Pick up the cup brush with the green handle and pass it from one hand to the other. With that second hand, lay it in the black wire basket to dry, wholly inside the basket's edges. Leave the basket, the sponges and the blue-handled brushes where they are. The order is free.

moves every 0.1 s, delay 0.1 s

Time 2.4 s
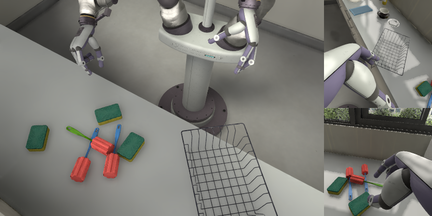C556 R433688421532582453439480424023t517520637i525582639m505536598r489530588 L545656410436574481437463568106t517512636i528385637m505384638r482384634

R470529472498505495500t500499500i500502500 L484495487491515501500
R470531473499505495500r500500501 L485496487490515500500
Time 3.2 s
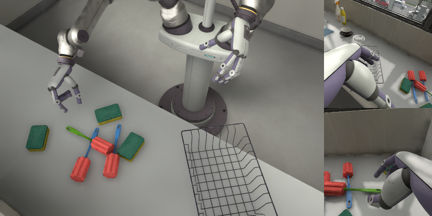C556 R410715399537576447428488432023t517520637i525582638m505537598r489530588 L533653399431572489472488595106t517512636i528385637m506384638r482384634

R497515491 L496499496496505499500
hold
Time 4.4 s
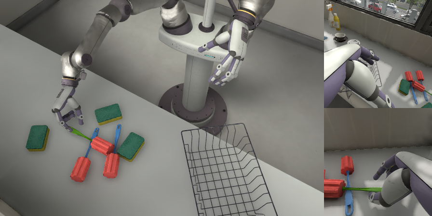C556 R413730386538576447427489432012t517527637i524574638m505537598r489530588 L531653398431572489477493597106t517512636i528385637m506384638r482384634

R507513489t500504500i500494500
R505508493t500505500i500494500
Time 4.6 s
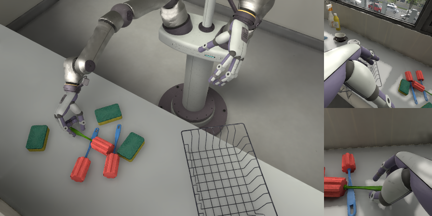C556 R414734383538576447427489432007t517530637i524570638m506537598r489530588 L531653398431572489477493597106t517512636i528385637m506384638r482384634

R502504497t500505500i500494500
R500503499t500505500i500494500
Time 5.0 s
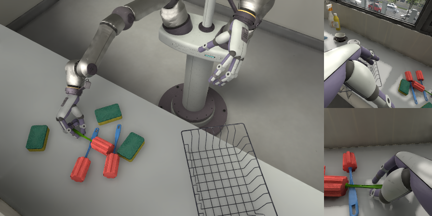C556 R415735381538575446427488432000t518535637i523563638m505537598r489530588 L531653398431572489477493597106t517512636i528385637m505384638r482384634

Rt499502499i500497499
Rt499509497i499491496m500499498r500500498
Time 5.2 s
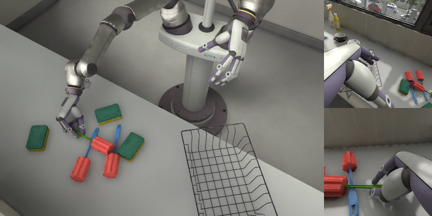C556 R415735382538575446427488432000t518536638i523561639m506537598r489530588 L531653398431572489477493597106t517512636i528385637m506384638r482384634

Rt500517494i499484492m500498495r500498495
R500502500t501522492i499480490m500498495
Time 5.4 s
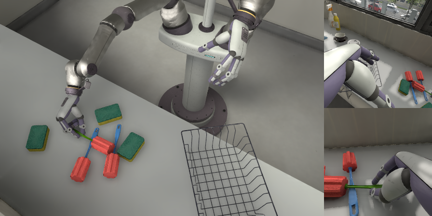C556 R415735381538575446427488432000t518536637i523560638m505536597r489530587 L531653398431572489477493597106t517512636i528385637m506384638r482384634

Rm500498495r500499495
Rm500498495r500499495 Lm500501500
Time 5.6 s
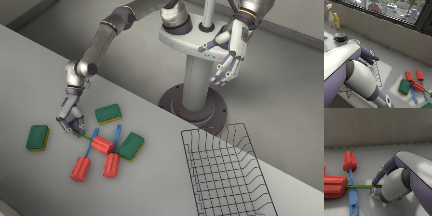C556 R415735381538575446427488432000t517537637i523559637m505535594r489529583 L531653398431572489477493597106t517512636i528385637m505384638r482384634

Rm500498495r500499495 Lm500514501r501508501
Rm500498495r500499495 Lm500548492r503536500
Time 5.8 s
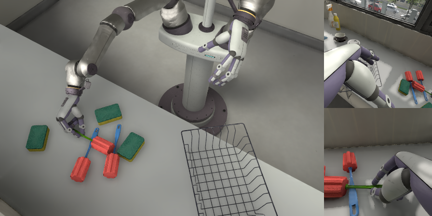C556 R415735381538575446427488432000t517537636i523559637m506534591r489528580 L531653398431572489477493597106t517512636i528385637m505385638r482384634

Rm500499495r500499495 Lm500562479r506565483
Rm500499495r500499495 Li500501500m500557464r505567465
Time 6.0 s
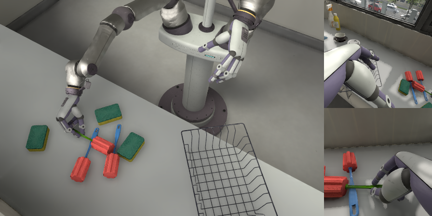C556 R415735381538575446427488432000t517537636i523559637m506533589r489528577 L531653398431572489477493597094t517512636i528385637m505418636r485409635

Rm500499495r500500495 Lm500531473r503546458
Rm500499495 Lm500512485r501518477
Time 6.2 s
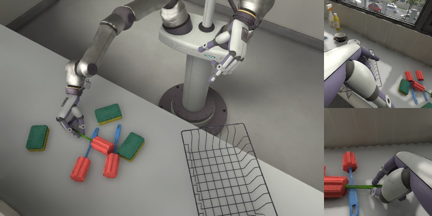C556 R415735381538575446427488432000t517537636i523559637m505533586r489527574 L531653398431572489477493597076t517512636i528386637m506455611r488457611

Rm500499495r500501497 Lm500505491r500506490
Lm500503494r500503493
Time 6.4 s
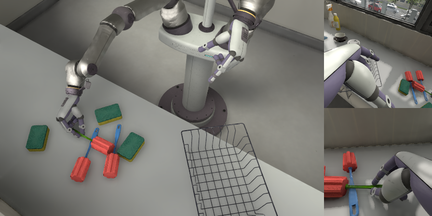C556 R415735381538575446427488432000t517537636i523559637m506532583r489528571 L531653398431572489477493597073t517512636i528386637m505461604r489467595

R500499501m500500496 L499501498499502500500t500495501i499509501
R500494503 L497504496497504499500t500489501i499514501
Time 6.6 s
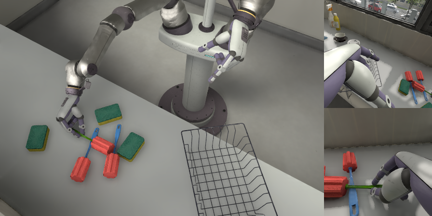C556 R415735381538575446427488432000t517538636i523559637m506532581r489528570 L531653398431572489477494597071t517512636i528387637m505463599r489469591

R502485505t503517494i499485493 L495507495495507497500t500487501i499514501
R503476507500500499500t501506499i499494498 L493509493493509496500t500488500i499511500
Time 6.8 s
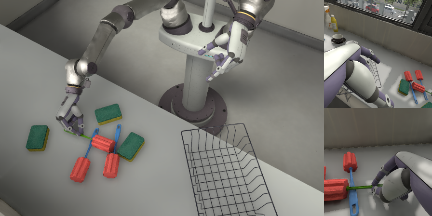C556 R415733382538575446427488432000t516542635i523555636m505532579r489528570 L530654397432572489481497598058t517504637i527397638m505463599r489469589

R509469508501501497500t502503499i500495498 L493511492491511497500t500489500i499511500
R516464509502502495500 L492513492490512496500t500489500i499510500
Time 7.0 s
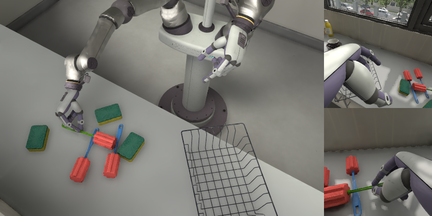C556 R416728384539575446427489433000t516542635i523555636m506532579r489528570 L529656395433574490488503599047t517497637i527404639m505463599r489469589

R526462509504503492500t502505499 L493514492489513496500t500488500i499511500
R533466508505504489500 L492514492488512496500t500490500i499510500
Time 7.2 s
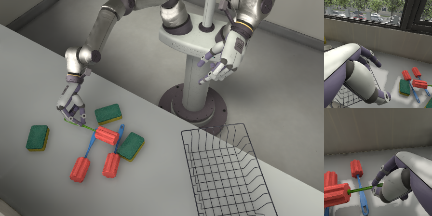C556 R421719386541574447425494434000t516541635i523555636m505532579r489528570 L527659393435575491498511599036t517490637i526411639m506463599r489469589

R541470506506505487500 L494514492488512496500t500491500i500505500
R544475505507507486500 L494514493488512496500t500499500i500504499r500500499
